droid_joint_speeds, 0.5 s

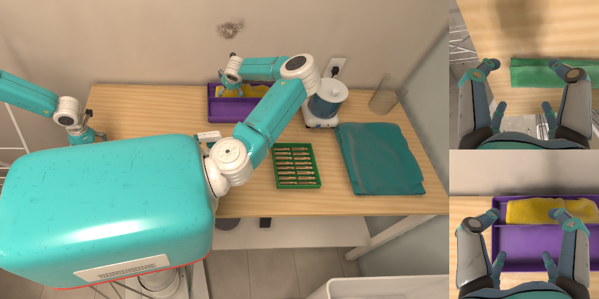R joints 91 73 -113 97 -111 39 23, 569 -416 134, 51 -9 -86, -72 -58 -37, 100, tips 0 -57 123, 56 0 123, 0 57 123, -57 0 123. L joints 110 42 -121 122 -88 45 31, 348 145 105, 2 -1 -100, 47 -88 1, 100, tips 0 57 123, 56 0 123, 0 -56 123, -56 0 123. Torso joints 554. Base. Camera -298 -141 992, 53 -18 -83, -21 -97 7

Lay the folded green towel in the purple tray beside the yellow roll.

[0.13, -0.11, 0.04, 0.26, 0.02, 0.28, 0.27, 0.20, 0.000, 0.000, 0.000, 0.000, 0.000, 0.000, 0.000, 0.000, 0.000, 0.000, 0.000, 0.000, -0.01, -0.07, 0.01, 0.07, -0.12, -0.02, 0.16, 0.21, 0.000, 0.000, 0.000, 0.000, 0.000, 0.000, 0.000, 0.000, 0.000, 0.000, 0.000, 0.000, 0.004, 0.000, 0.000, 0.000]
